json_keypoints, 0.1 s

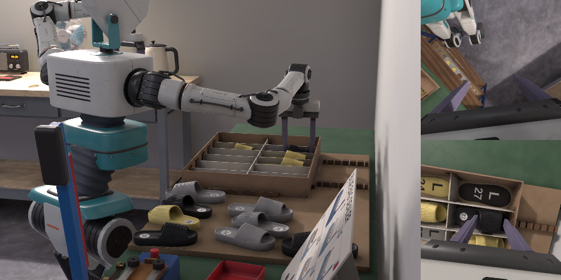R 515 -423 61, 11 5 -99, 47 -88 0, 75. L 393 272 250, 0 0 -100, 0 100 0, 128. Base. Camera -1180 -1549 626, 72 65 -26, 66 -75 -1
{"right": {"points": [502.0, -429.2, 180.1, 492.5, -381.0, 60.8, 537.2, -464.7, 61.1]}, "left": {"points": [393.1, 272.2, 370.2, 393.2, 346.2, 250.2, 393.3, 198.2, 250.2]}, "base": [0.0, 0.0, 0.000]}

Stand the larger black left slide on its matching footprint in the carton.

{"right": {"points": [500.0, -430.6, 198.1, 490.7, -382.3, 78.8, 535.3, -466.1, 79.2]}, "base": [-0.1, 0.0, 0.000]}
